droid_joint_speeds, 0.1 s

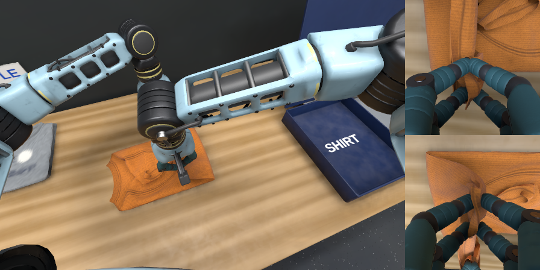R joints 107 -1 -105 103 -88 73 167, 357 92 925, 19 1 -98, -44 90 -7, 1, tips 18 -3 130, 19 14 130, -19 9 132, -19 -6 133. L joints 72 39 -68 93 87 -99 -13, 478 151 924, -13 -13 -98, -43 90 -6, 0, tips 19 2 131, 19 -7 132, -19 -11 132, -19 5 132. Torso joints 668. Base. Head 6 54. Camera 126 10 1358, 58 6 -81, 10 -99 0

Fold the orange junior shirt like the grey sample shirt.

[0.00, 0.05, 0.00, 0.04, -0.01, -0.01, 0.00, 1.00, 0.000, 0.000, 0.000, 0.000, 0.000, 0.000, 0.000, 0.000, 0.000, 0.000, 0.000, 0.000, 0.01, -0.04, -0.01, -0.02, -0.01, -0.01, 0.02, 1.00, 0.000, 0.000, 0.000, 0.000, 0.000, 0.000, 0.000, 0.000, 0.000, 0.000, 0.000, 0.000, 0.000, -0.100, 0.206, 0.00, 0.00, 0.00]
